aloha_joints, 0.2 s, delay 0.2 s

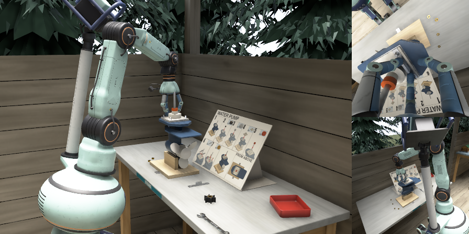R joints -27 -4 107 -10 68 2, 345 143 996, 0 -8 -100, 88 46 -4, 37, tips 0 -26 147, 23 13 146, -23 13 147. Torso joints 141. Base. Camera -430 -1376 1313, 46 87 -20, 88 -47 0
[-0.468, -0.061, 1.869, -0.171, 1.193, 0.043, 0.26, 0.000, -0.026, 0.147, 0.023, 0.013, 0.146, -0.023, 0.013, 0.147, 0.141, 0.000, 0.000, 0.000]

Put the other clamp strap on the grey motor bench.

[-0.466, -0.061, 1.875, -0.171, 1.185, 0.042, 0.19, 0.000, -0.021, 0.147, 0.019, 0.011, 0.146, -0.018, 0.011, 0.146, 0.140, 0.000, 0.000, 0.000]
